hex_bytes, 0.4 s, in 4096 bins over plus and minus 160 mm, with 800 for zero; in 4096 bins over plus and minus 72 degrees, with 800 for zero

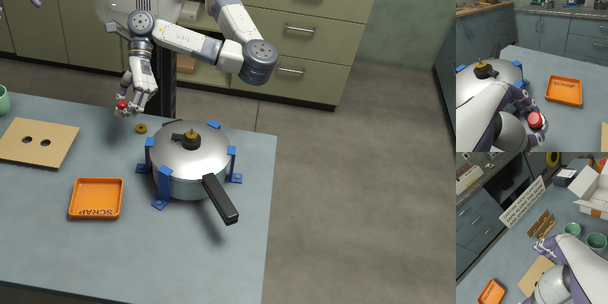R -449 622 1005, 50 58 -65, -87 33 -37, 96, tips 15 -12 123, 21 106 124, 4 106 125, -13 107 122, -28 104 102. L -197 839 941, -45 83 -34, -61 0 80, 23, tips 15 -27 124, 24 -66 125, 6 -64 125, -10 -42 56, -22 -42 51. Camera 1777, 7 72 69, 100 -9 0

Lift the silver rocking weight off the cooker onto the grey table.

8008008008008008000008008008008008008008008008008008008008008008007CDB31B0F7BA7F6861E80800800800800800800800800800800800800800800800
